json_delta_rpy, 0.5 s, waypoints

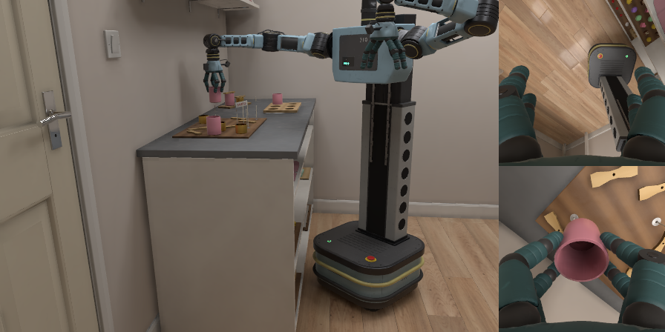R 454 -570 979, 0 0 -100, 0 100 0, 38, tips 20 -27 131, 19 27 131, -19 29 131, -19 -29 131. L 349 289 1095, 0 0 -100, 0 -100 0, 112, tips 19 66 131, 19 -66 131, -19 -66 131, -19 66 131. Base. Camera 1567 1158 1171, -58 -77 -27, -79 61 -4

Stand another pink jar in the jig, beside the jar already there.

{"right": {"position": {"x": 0.4, "y": 0.3, "z": 0.1}, "grip": 0.21, "thumb": {"thumb_x": -0.8, "thumb_y": 9.1, "thumb_z": -2.0}, "index": {"index_x": 0.0, "index_y": -14.1, "index_z": -3.6}, "middle": {"middle_x": 0.0, "middle_y": -16.8, "middle_z": -4.7}, "ring": {"ring_x": 0.0, "ring_y": 16.2, "ring_z": -3.9}}, "left": {"position": {"x": 0.4, "y": 0.1, "z": -0.3}, "rotation": {"roll": -0.1, "pitch": 0.1, "yaw": 0.0}}, "base": {"forward": -68.3, "left": 25.8, "turn_left": -15.7}}
